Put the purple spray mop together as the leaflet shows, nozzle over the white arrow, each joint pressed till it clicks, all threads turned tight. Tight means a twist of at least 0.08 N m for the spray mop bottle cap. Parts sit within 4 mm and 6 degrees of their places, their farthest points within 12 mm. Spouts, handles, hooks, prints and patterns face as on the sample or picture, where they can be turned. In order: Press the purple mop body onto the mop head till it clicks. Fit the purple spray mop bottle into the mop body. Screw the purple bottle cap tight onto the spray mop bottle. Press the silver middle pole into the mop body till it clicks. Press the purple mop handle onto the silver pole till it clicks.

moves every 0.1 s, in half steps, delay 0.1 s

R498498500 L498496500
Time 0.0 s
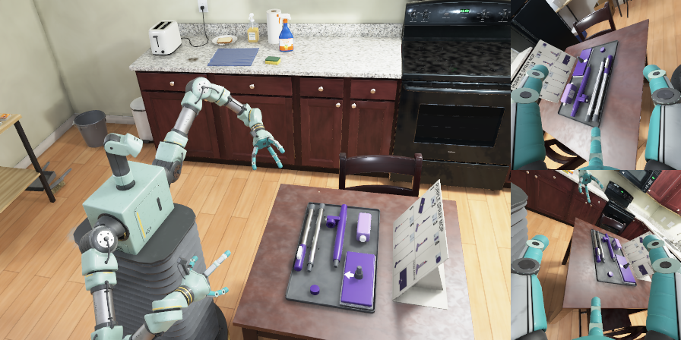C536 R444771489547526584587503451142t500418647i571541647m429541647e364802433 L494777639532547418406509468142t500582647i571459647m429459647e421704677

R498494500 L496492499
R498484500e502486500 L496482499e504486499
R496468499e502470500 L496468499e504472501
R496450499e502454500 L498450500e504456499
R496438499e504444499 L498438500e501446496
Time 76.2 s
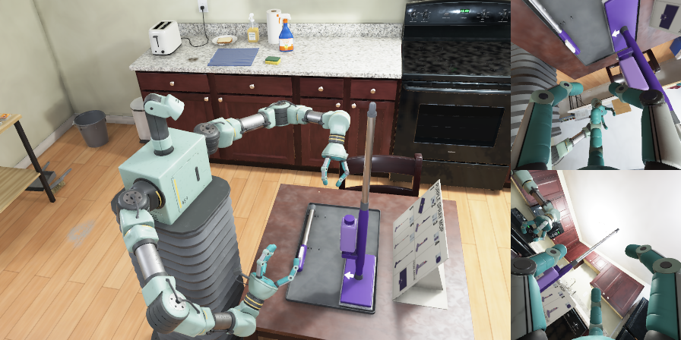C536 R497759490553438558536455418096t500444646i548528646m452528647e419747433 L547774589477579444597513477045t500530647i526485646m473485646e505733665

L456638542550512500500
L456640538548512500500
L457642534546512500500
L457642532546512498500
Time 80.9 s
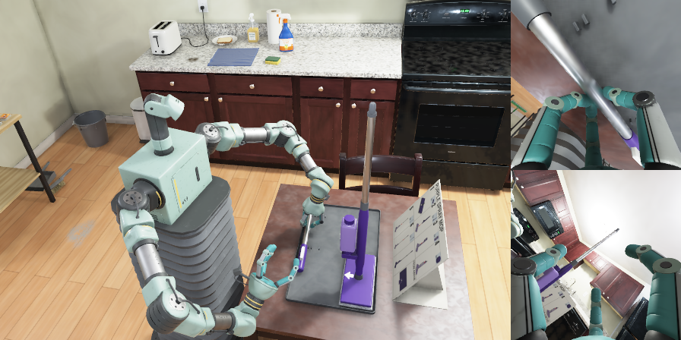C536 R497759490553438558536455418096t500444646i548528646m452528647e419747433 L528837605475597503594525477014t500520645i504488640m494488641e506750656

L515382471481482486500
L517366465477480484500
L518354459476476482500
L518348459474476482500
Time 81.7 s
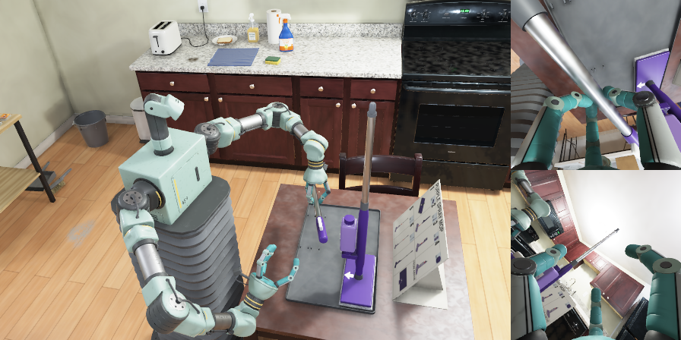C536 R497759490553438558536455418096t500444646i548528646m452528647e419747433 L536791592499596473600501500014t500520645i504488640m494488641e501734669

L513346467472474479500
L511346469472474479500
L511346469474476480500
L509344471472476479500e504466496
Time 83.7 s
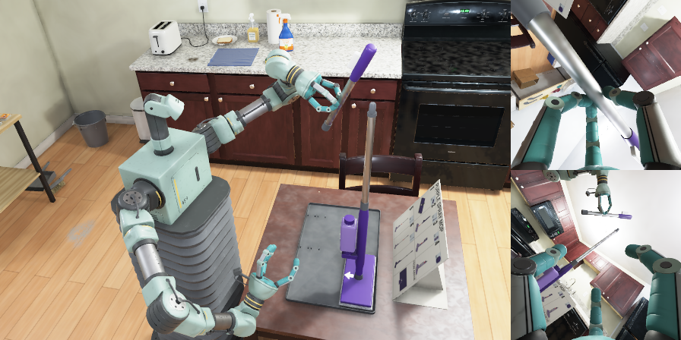C536 R497759490553438558536455418096t500444646i548528646m452528647e419747433 L551663557578534447561482577014t500520645i504488640m494488641e512691638

L520360430472474479500e466392433
L516362429472474479500e454390432
L516364429472474477500e444390425
L516366431472474477500e437394416
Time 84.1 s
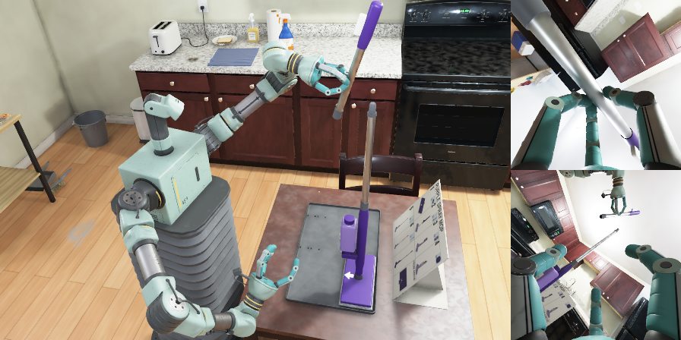C536 R497759490553438558536455418096t500444646i548528646m452528647e419747433 L555639545588517456546489588014t500520645i504488640m494488641e505671627

L514378435476476480500e435408414
L511394445478480482500e439424416
L508418457483484486500e450446425
L504442472487490491500e467466445
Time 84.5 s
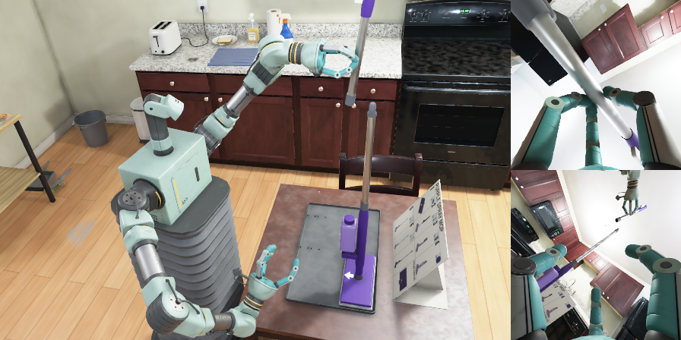C536 R497759489553438558536455418096t500444646i548528646m452528647e419747433 L558620534594502467533497594014t500520645i504488640m494488641e494657613

L503464486493494493500e481484462
hold
hold
hold
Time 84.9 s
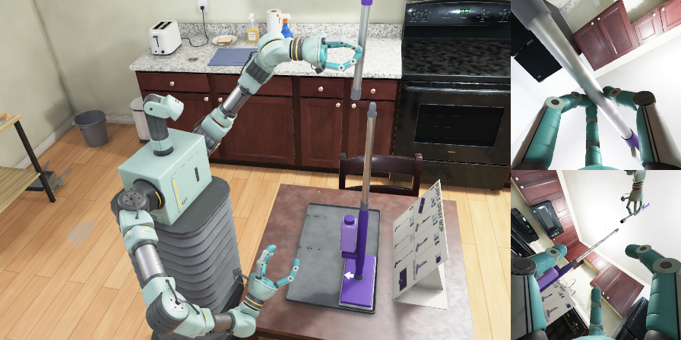C536 R497759489553438558536455418096t500444646i548528646m452528647e419747433 L559616532595498469531499595014t500520645i504488640m494488641e491654609

hold
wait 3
L497498506
hold
hold
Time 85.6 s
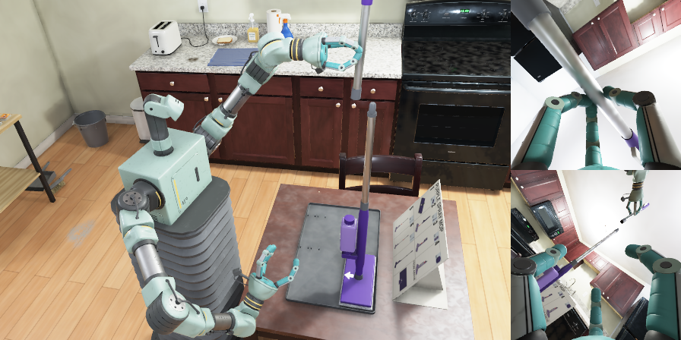C536 R497759489553438558536455418096t500444646i548528646m452528647e419747433 L559616532595498469531499595014t500520645i504488640m494488641e491654610

hold
hold
E498492
E492470
E483437
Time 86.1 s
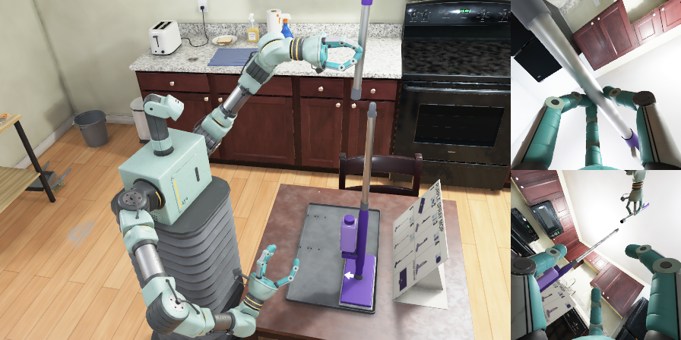C536 R497759489553438558536455418096t500444646i548528646m452528647e419747433 L559616533595498469531499595014t500520645i504488640m494488641e491654610

E473401
E466374
E462362
Li471527463m531527461 E463366
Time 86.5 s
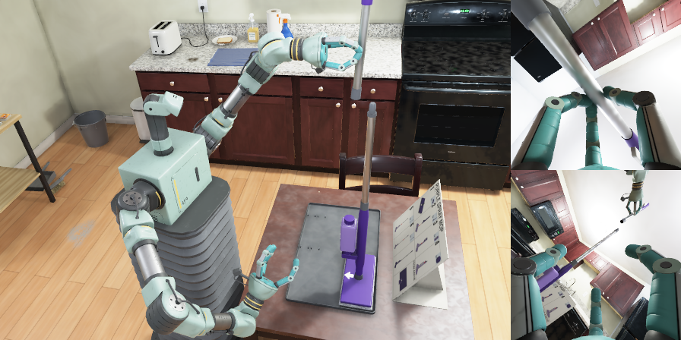C536 R497759489553438558536455418096t500444646i548528646m452528647e419747433 L559616533595498469531499595014t500520645i504488640m494488641e491654610

Lm530527461 E469385
Li472527463 E478419
Li473527463m529527462
Li474527463m528527462
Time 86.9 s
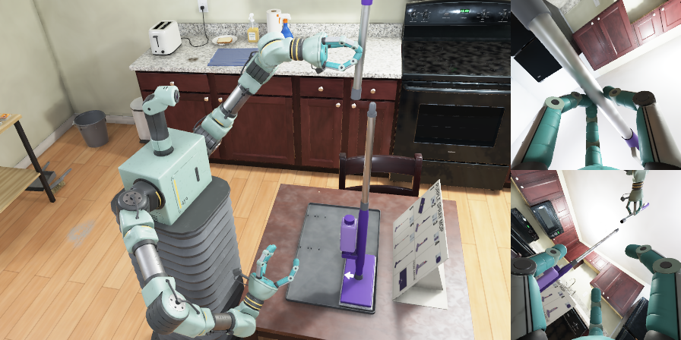C536 R497759489553438558536455418096t500444646i548528646m452528647e419747433 L559616533595498469531499595014t500520645i504488640m494489641e491654610

hold
Li475527463m527526462
Li476527463m526526462
Lm525526462
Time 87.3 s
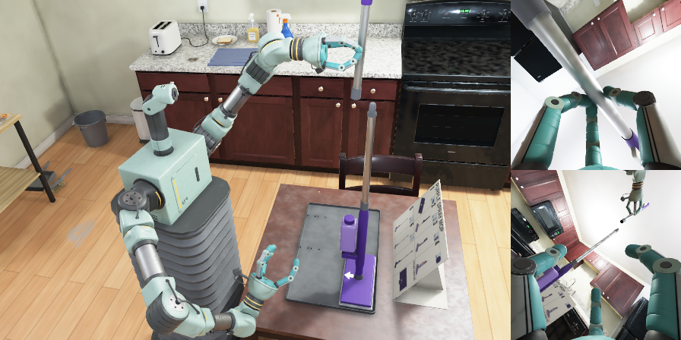C536 R497759489553438558536455418096t500444646i548528646m452528647e419747433 L559616533595498469531499595014t500520645i504488640m494489640e491654610

Li477527464m525526463
L501498504i476527465m526526464
L511500502500504498500i475526466m527526465
L526502500499510496500i474527466m528526465
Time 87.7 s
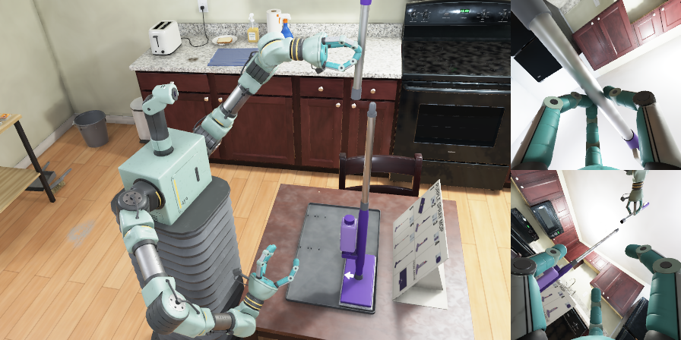C536 R497759489553438558536455418096t500444646i548528646m452528647e419747433 L559616533595498469531499595014t500520645i504488639m494489639e491654610

L542506499499516494500m529526465
L550510498499518492500i473527466
L545516501499516492500m530526464
L531520501499512494500i472527466
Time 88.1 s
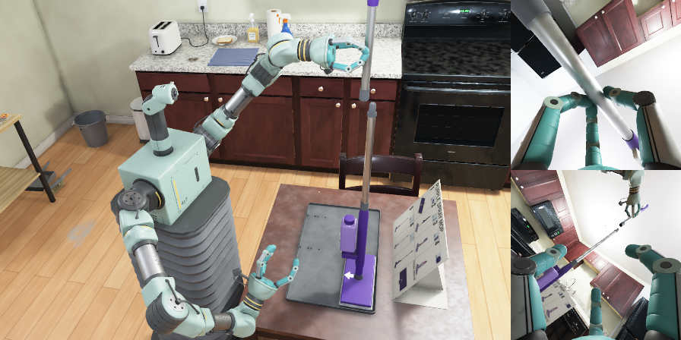C536 R497759489553438558536455418096t500444646i548528646m452528647e419747433 L566617531592495461539498592014t500520645i504488639m494488640e498660611

L512522502i472527465
L500518502i471527465m531527464
L494514501
hold
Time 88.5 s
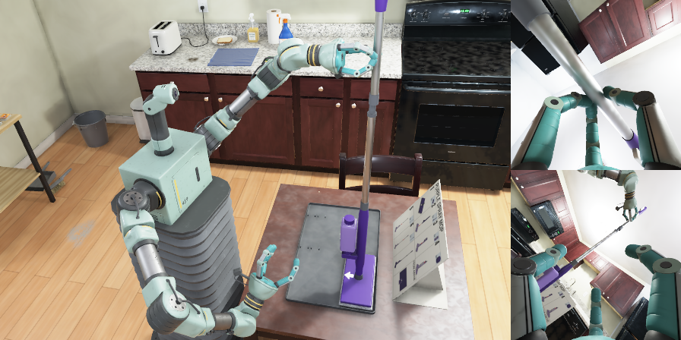C536 R497759490553438558536455418096t500444646i548528646m452528647e418747433 L569621531590493457543498590014t500520645i504488639m494488640e500663614

L498504500i470527464m532527463
L498500502
Lm532527462
hold
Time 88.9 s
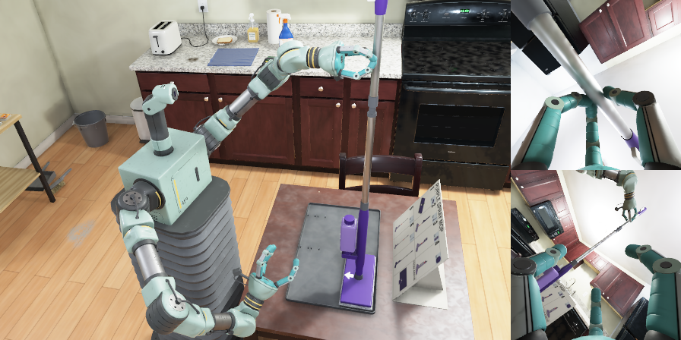C536 R497759489553438558536455418096t500444646i548528646m452528647e419747433 L569622531590493457542498591014t500520645i504488640m494488641e501664614

Li470527463
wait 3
L496496503
hold
hold
L496506503
L496516503500502500500
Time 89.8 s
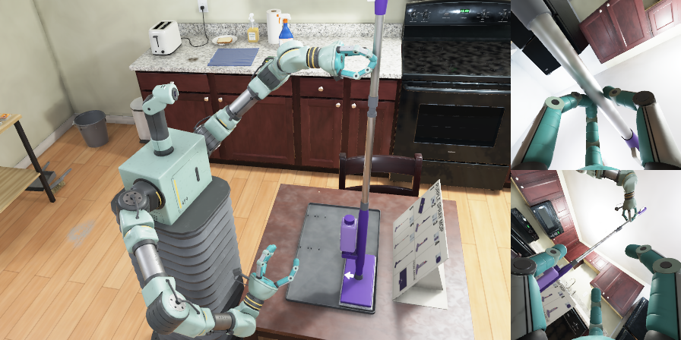C536 R497759489553438558536455418096t500444646i548528646m452528647e419747433 L569622531590493457542498591014t500520645i504488640m494488641e501664614

L500532502500504500500
L503542504500506500500
L509548503
L511546502
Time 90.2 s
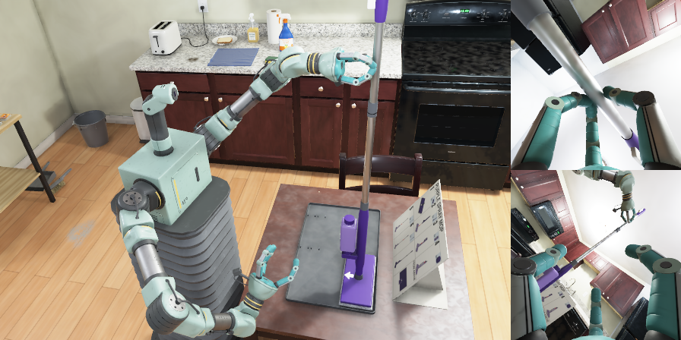C536 R497759489553438558536455418096t500444646i548528646m452528647e419747433 L569628531589492455545497589014t500520645i503488640m494489641e503667618

L514546500
L517550495m533526461
Le510514500
L521548495m534526460
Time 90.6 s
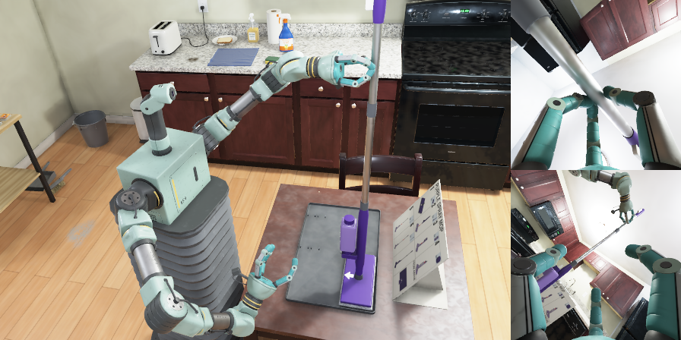C536 R496759489553438558536455418096t500444646i548528646m452528647e419747433 L569629532588489455545496589014t500520645i501488640m492489642e505670618

hold
hold
hold
L514532498t500467479i477519474m530521472
L510522498t500488495i491509493m512509493
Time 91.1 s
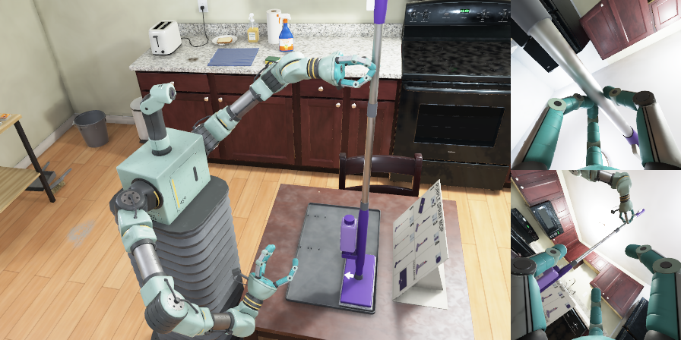C536 R496759489553438558536455418096t500444646i548528646m452528647e419747433 L569629532588489455545496589014t500520645i500488640m491489642e505669619

L504510499t500501500i501500500m500500501
L500500500t500502500i502499500m499499500
L494488503t500503499i504498500m500499499
L486480504t500503500i504498501m499499499
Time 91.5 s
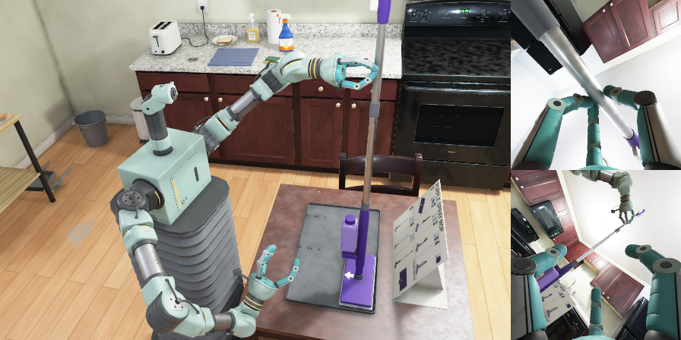C536 R497759489554438558536455418096t500444646i548528646m452528647e419747433 L570630531589493455545497589019t500523646i502487640m488487644e504668618

L483482507t500513500i519493504m487495502
L483488507t500519501i526491505m478491503
L485496508t500514501i526494505m478493503
L483500511i517497503m486496502
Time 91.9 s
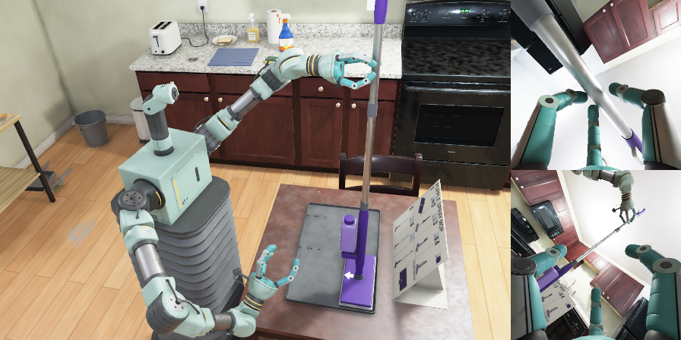C536 R496759489553438558536455418096t500444646i548528646m452528647e418747433 L568628531589493455545498589049t500538646i521481645m475482646e503667618

L472502517i510500501
L455500525
L435500535e484488541
L422498543e477486548
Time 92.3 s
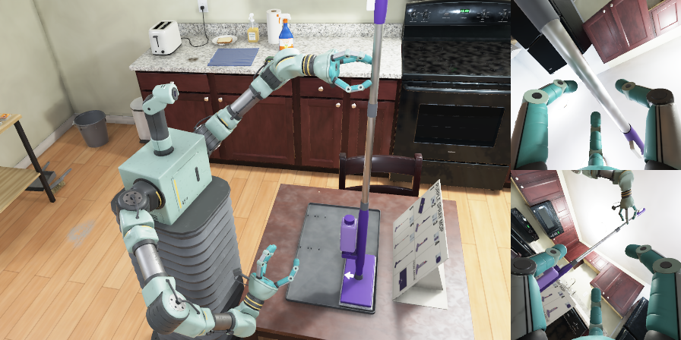C536 R497759489553438558536455418096t500444646i548528646m452528647e419747433 L563629534589493455545498589065t500541647i534480646m465480647e501666623

L416500544e475486548
L416502544e475488546
L427502538
L440502530
